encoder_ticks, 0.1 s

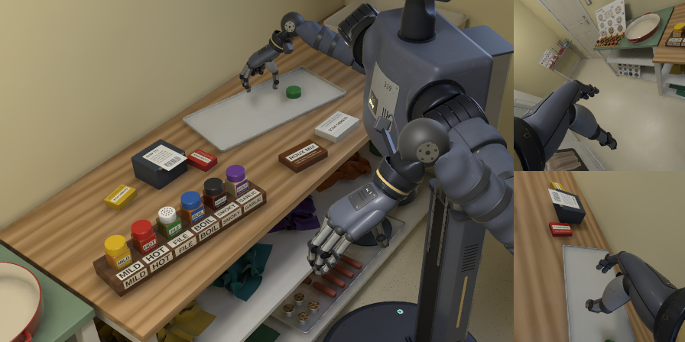R joints -35 29 66 109 62 -77 -23, 241 -612 158, 0 0 -100, 96 -27 0, 67, tips 15 6 124, 24 87 125, 6 88 125, -10 40 66, -21 39 59. L joints -21 80 65 121 89 -98 22, 373 440 463, 0 0 -100, -100 0 0, 96, tips 15 12 123, 21 -106 124, 4 -106 125, -13 -107 122, -28 -104 102. Torso joints 808. Base. Camera 678 1171 1238, -17 -77 -61, -96 27 -6
1650,2380,2795,3291,2753,1176,1792,67,15,6,124,24,87,125,6,88,125,-10,40,66,-21,39,59,1810,2954,2787,3429,3059,929,2300,96,15,12,123,21,-106,124,4,-106,125,-13,-107,122,-28,-104,102,808,0,0,2048

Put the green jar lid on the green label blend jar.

1626,2404,2864,3173,2842,1158,1629,67,15,6,124,24,87,125,7,87,125,-10,40,66,-21,39,59,1809,2953,2786,3430,3057,929,2300,96,15,12,123,21,-106,124,4,-106,125,-13,-107,122,-28,-104,102,809,0,0,2048
